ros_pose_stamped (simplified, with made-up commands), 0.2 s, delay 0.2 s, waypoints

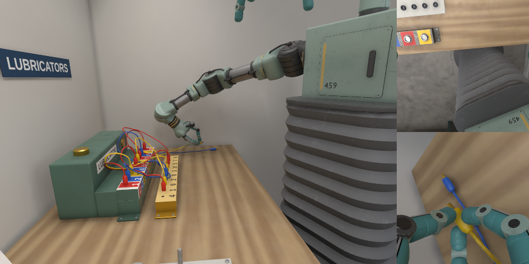R 210 -656 62, -70 8 -71, 70 -9 -71, 11, tips 0 -17 147, 11 0 144, -12 1 144. L 382 -22 519, 0 0 -100, 0 -100 0, 142, tips 0 82 147, 71 -41 147, -71 -41 147. Base. Camera 736 344 384, -46 -86 -23, -88 48 -3
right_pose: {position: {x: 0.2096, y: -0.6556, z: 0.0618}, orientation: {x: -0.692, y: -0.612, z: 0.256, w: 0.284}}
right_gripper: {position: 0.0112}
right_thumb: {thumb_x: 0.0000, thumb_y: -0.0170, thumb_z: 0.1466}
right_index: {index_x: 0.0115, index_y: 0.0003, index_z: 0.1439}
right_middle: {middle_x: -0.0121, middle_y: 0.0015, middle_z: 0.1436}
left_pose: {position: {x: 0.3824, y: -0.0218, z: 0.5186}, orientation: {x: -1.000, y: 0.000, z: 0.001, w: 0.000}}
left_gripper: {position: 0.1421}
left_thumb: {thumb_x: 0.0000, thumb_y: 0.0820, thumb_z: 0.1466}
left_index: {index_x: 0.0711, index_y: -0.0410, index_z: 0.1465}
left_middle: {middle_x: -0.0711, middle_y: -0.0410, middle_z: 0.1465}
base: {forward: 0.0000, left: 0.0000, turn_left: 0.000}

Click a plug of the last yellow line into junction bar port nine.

right_pose: {position: {x: 0.2025, y: -0.6508, z: 0.0687}, orientation: {x: -0.691, y: -0.612, z: 0.256, w: 0.288}}
right_gripper: {position: 0.0000}
right_thumb: {thumb_x: 0.0000, thumb_y: -0.0151, thumb_z: 0.1460}
right_index: {index_x: -0.0070, index_y: -0.0016, index_z: 0.1338}
right_middle: {middle_x: 0.0063, middle_y: -0.0022, middle_z: 0.1339}
left_pose: {position: {x: 0.3820, y: -0.0227, z: 0.5186}, orientation: {x: -1.000, y: 0.000, z: 0.001, w: 0.000}}
base: {forward: 0.0000, left: -0.0001, turn_left: 0.000}
